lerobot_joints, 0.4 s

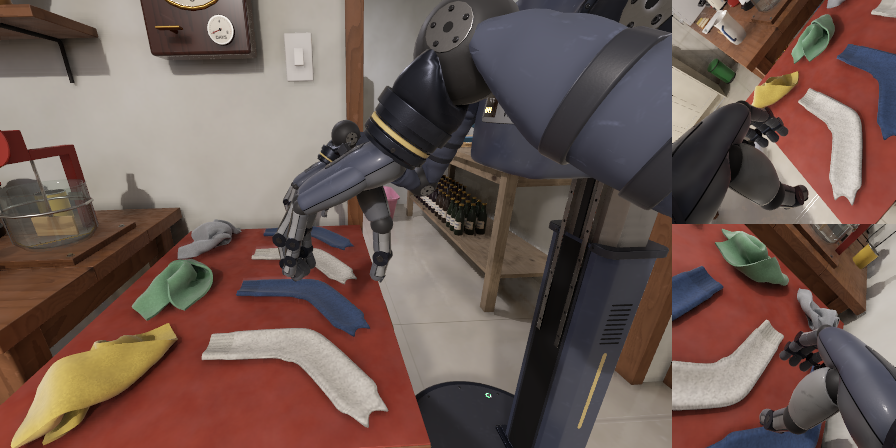R joints 9 28 -13 124 21 -88 20, 478 -224 906, 0 0 -100, 99 12 0, 64, tips 15 7 125, 21 86 126, 4 86 125, -12 86 122, -27 88 109. L joints 12 61 -10 139 54 -82 30, 409 251 1003, 0 0 -100, -94 33 0, 64, tips 15 -7 125, 21 -86 125, 4 -86 125, -12 -86 122, -27 -87 110. Torso joints 734. Base. Camera 417 548 1161, -1 -94 -35, -100 2 -3
{"right_j1.pos": 9.3, "right_j2.pos": 28.2, "right_j3.pos": -12.7, "right_j4.pos": 124.3, "right_j5.pos": 21.4, "right_j6.pos": -87.7, "right_j7.pos": 19.6, "right_grip.pos": 67, "right_thumb_x.pos": 15.3, "right_thumb_y.pos": 7.0, "right_thumb_z.pos": 124.6, "right_index_x.pos": 20.9, "right_index_y.pos": 86.1, "right_index_z.pos": 125.6, "right_middle_x.pos": 4.1, "right_middle_y.pos": 86.3, "right_middle_z.pos": 125.3, "right_ring_x.pos": -12.4, "right_ring_y.pos": 86.3, "right_ring_z.pos": 121.6, "right_little_x.pos": -27.5, "right_little_y.pos": 87.8, "right_little_z.pos": 109.3, "left_j1.pos": 12.4, "left_j2.pos": 60.6, "left_j3.pos": -9.9, "left_j4.pos": 139.5, "left_j5.pos": 54.4, "left_j6.pos": -82.3, "left_j7.pos": 29.8, "left_grip.pos": 67, "left_thumb_x.pos": 15.3, "left_thumb_y.pos": -7.0, "left_thumb_z.pos": 124.6, "left_index_x.pos": 20.9, "left_index_y.pos": -86.1, "left_index_z.pos": 125.4, "left_middle_x.pos": 4.1, "left_middle_y.pos": -86.3, "left_middle_z.pos": 125.3, "left_ring_x.pos": -12.4, "left_ring_y.pos": -86.1, "left_ring_z.pos": 121.6, "left_little_x.pos": -27.1, "left_little_y.pos": -87.2, "left_little_z.pos": 109.8, "t1.pos": 734.5, "forward.pos": 0.0, "left.pos": 0.0, "turn_left.pos": 0.0}

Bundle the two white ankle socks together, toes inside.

{"right_j1.pos": 13.4, "right_j2.pos": 25.9, "right_j3.pos": -14.8, "right_j4.pos": 118.4, "right_j5.pos": 19.2, "right_j6.pos": -86.6, "right_j7.pos": 19.8, "right_grip.pos": 53, "right_thumb_x.pos": 15.3, "right_thumb_y.pos": 13.2, "right_thumb_z.pos": 124.6, "right_index_x.pos": 20.9, "right_index_y.pos": 78.6, "right_index_z.pos": 125.6, "right_middle_x.pos": 4.1, "right_middle_y.pos": 78.1, "right_middle_z.pos": 125.3, "right_ring_x.pos": -12.3, "right_ring_y.pos": 78.0, "right_ring_z.pos": 121.6, "right_little_x.pos": -27.5, "right_little_y.pos": 80.3, "right_little_z.pos": 109.3, "left_j1.pos": 20.4, "left_j2.pos": 46.7, "left_j3.pos": -29.2, "left_j4.pos": 138.6, "left_j5.pos": 41.3, "left_j6.pos": -84.9, "left_j7.pos": 27.9, "left_grip.pos": 53, "left_thumb_x.pos": 15.3, "left_thumb_y.pos": -13.8, "left_thumb_z.pos": 124.6, "left_index_x.pos": 20.9, "left_index_y.pos": -77.5, "left_index_z.pos": 125.4, "left_middle_x.pos": 4.1, "left_middle_y.pos": -78.1, "left_middle_z.pos": 125.3, "left_ring_x.pos": -12.4, "left_ring_y.pos": -77.9, "left_ring_z.pos": 121.6, "left_little_x.pos": -27.0, "left_little_y.pos": -81.2, "left_little_z.pos": 109.5, "t1.pos": 734.5, "forward.pos": 0.0, "left.pos": 0.0, "turn_left.pos": 0.0}
